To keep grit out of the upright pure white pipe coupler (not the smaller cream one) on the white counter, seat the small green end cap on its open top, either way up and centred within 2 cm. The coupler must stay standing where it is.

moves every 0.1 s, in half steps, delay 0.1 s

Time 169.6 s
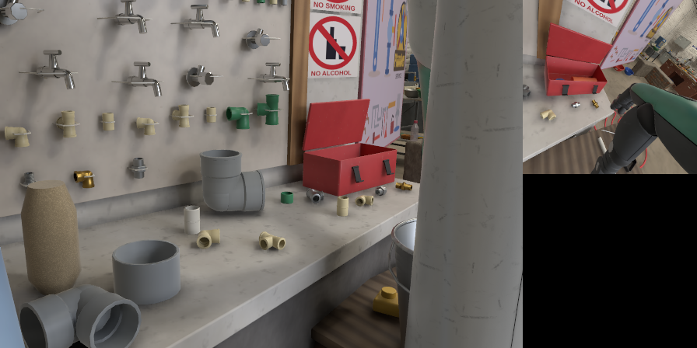C514 R623538567500600500508500600119t521486652i530630654m506630655

hold
R486502503500498500500t500506501i500494501m500494500
R466506506500496500500t500511501i500489501m500488500
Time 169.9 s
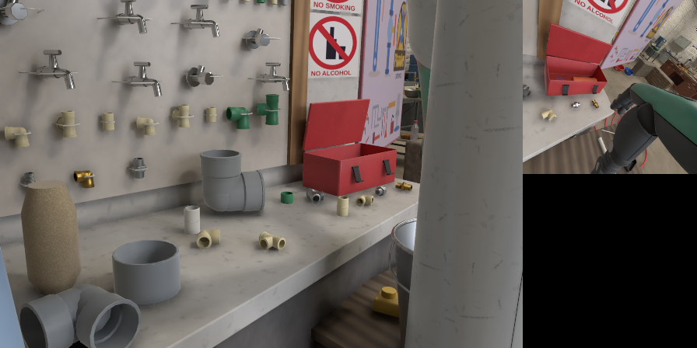C514 R622539568500600500507500600119t521488652i530628654m506629654

R439510512500494500500t500511501i500488500m500488500
R417514516500492500500t500512500i500489500m500488500
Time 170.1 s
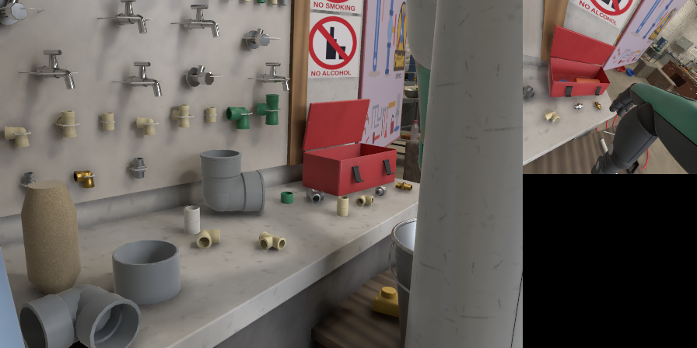C514 R616540569500600500505500600102t521497653i530618655m506620654

R405518517500490500500t500512500i500489500m500488500
R401518517500488500500t500512500i500488500m500488500
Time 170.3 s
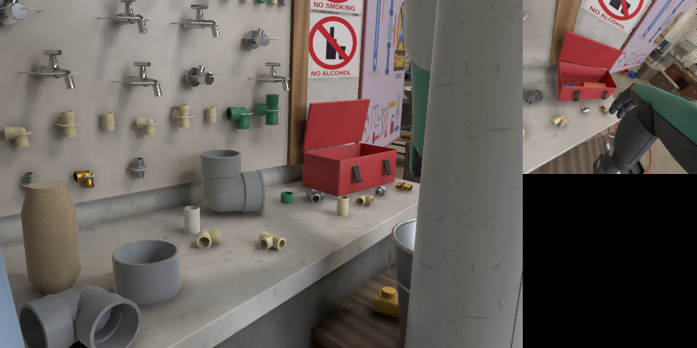C514 R606542571500600500502500600087t521504653i530612655m506612655

R401516519500490500500t500503500i500498500m500499500
R401518519500490500500t500512500i500493500m500497500
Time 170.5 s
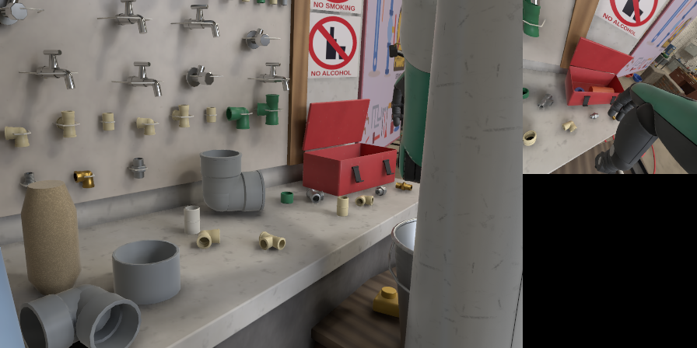C514 R595544573501600500498500600077t521509653i530606655m506607655

R403520519500488502500t500503500i500497500m500496500
R403520521500488502500t500507500i500494500m500496500
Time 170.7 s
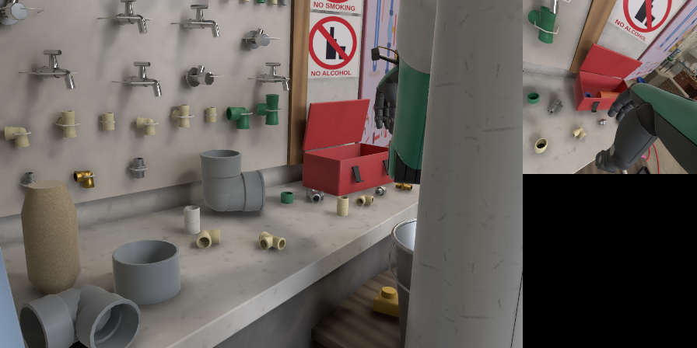C514 R587545575501600500494500600072t521513653i530604655m506607655

R405522521500490500500t501516498i500488499m500491499
R405526523502490500500t500498500i500501500m500499500
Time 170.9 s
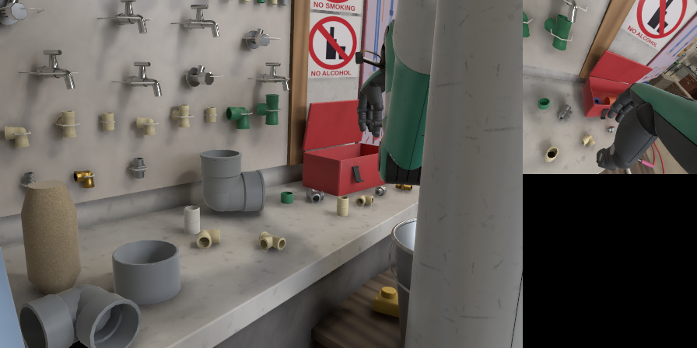C514 R573548578501600499489501599061t522519653i530599655m506603654

R407530524502490502500
R408534526500490502500
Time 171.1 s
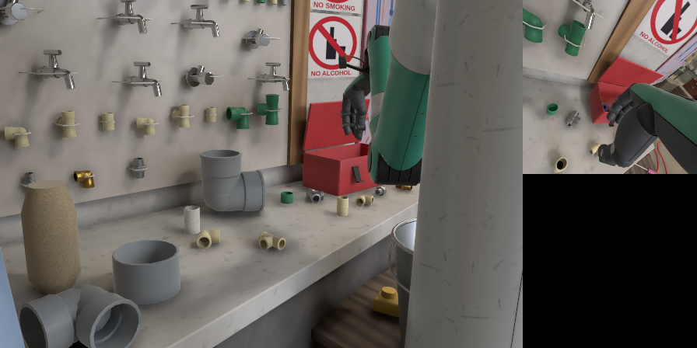C514 R566551581501600500486500599060t522520653i530599655m506601654

R410538526500490502500
R412540528502488500500
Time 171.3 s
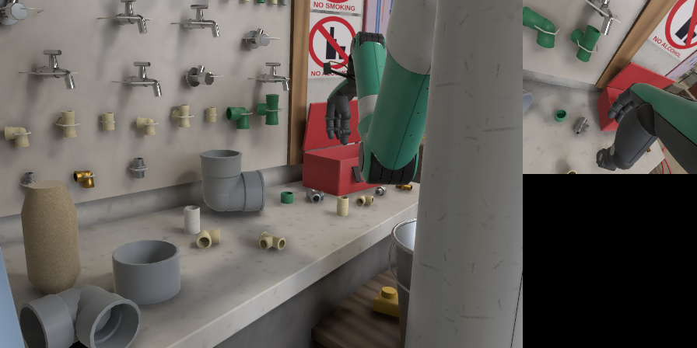C514 R553556584500600499482501598069t521513653i530603655m506603655

R416546530502488500500
R420550534502490502500
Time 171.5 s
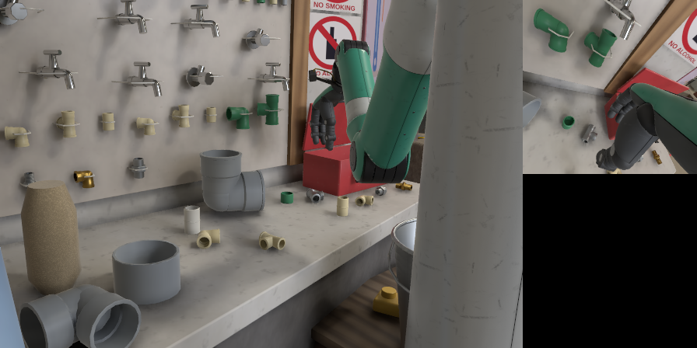C514 R544561588501600499477501597070t521513653i530603655m506603655

R430548531502492502500
R446540526502492500500
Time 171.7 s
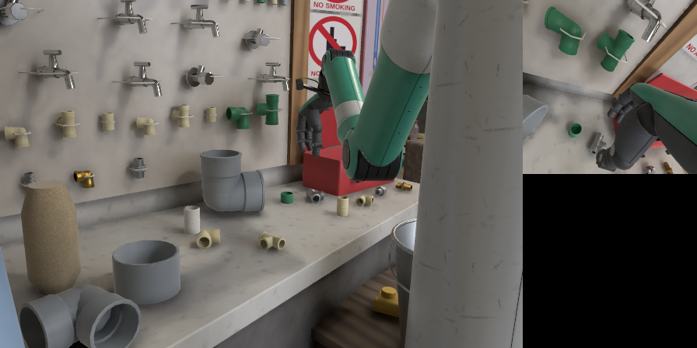C514 R536566592500600499474501597070t521513653i530603655m506603655

R467526516
R486510507502498502500
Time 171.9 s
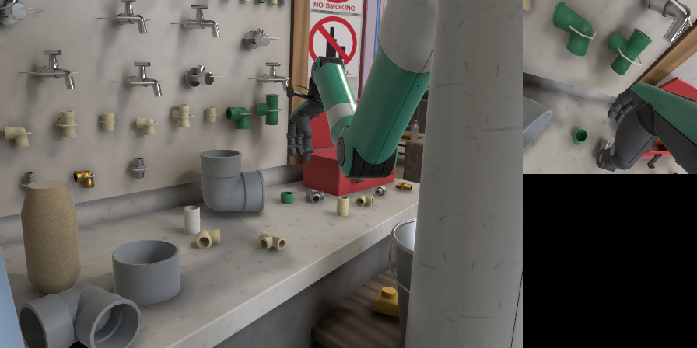C514 R532570594501600499472501596070t521513653i530603655m506603655

hold
hold
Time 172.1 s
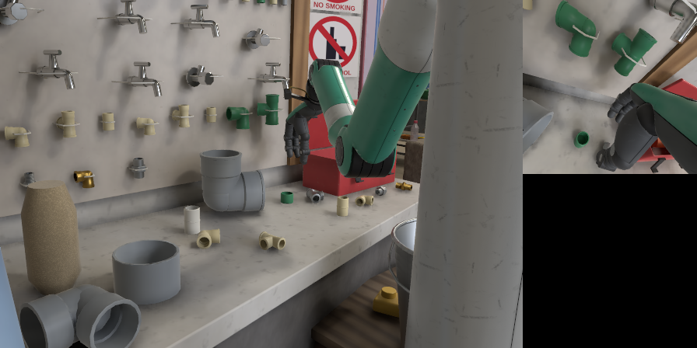C514 R531570594500600500472500596070t521513653i530603655m506603655

R502500500
Rm500499500
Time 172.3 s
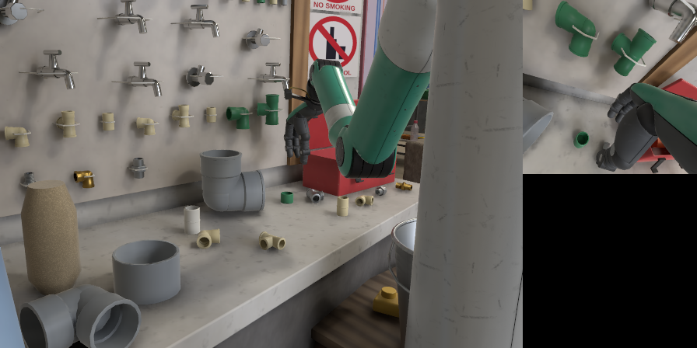C514 R531570594500600500472500596070t521513653i530603655m506603655

R494514500t500505500i500495500m500495500
R482534501
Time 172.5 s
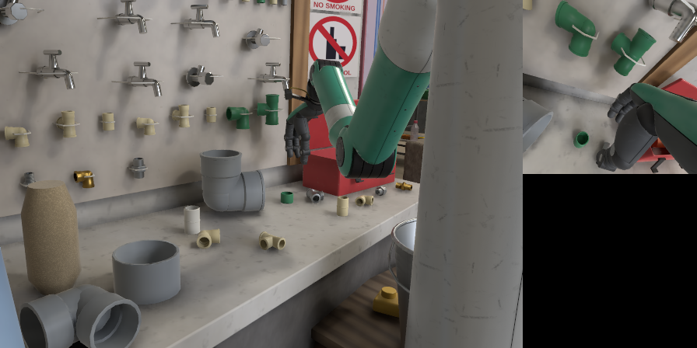C514 R531571594500600500472500596068t521514653i530602655m506602655

R474554500i500495500m500495500
R470566498t500499500i500499500m500499500
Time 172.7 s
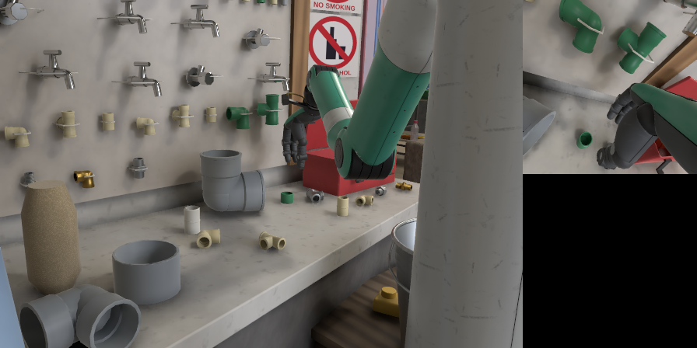C514 R528577594500600500472500596061t521517653i530598655m506598655

R474574498500500500500t500507499i500495499m500497499
R482578497t500502500i500498500m500499500
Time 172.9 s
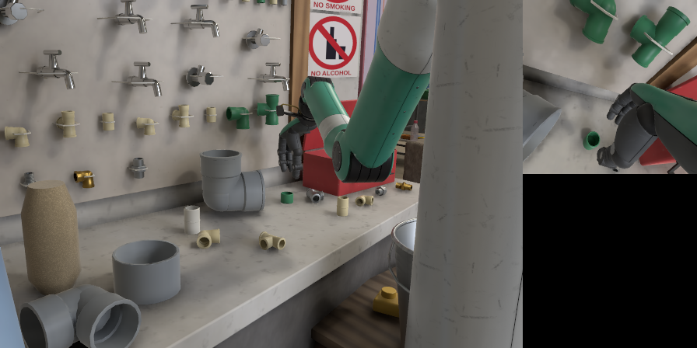C514 R525583594500600500472500596060t521517653i530598655m506598655

R492570499t500505500i500496500m500498500
R496556500t500499500i500501500m500500501
